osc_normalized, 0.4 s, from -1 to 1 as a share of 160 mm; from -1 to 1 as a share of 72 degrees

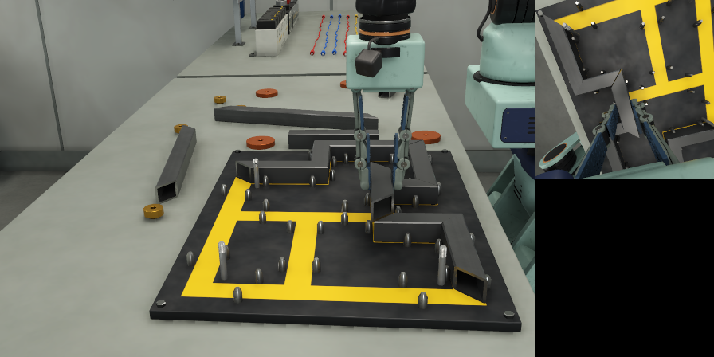R 284 349 930, 0 1 -100, 100 -1 0, 29. Base. Camera 328 1170 1251, 13 -92 -37, -99 -12 -5

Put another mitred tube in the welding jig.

[-0.018, 0.004, -0.127, 0.000, 0.000, 0.000, 0.99, 0.000, 0.000, 0.000]
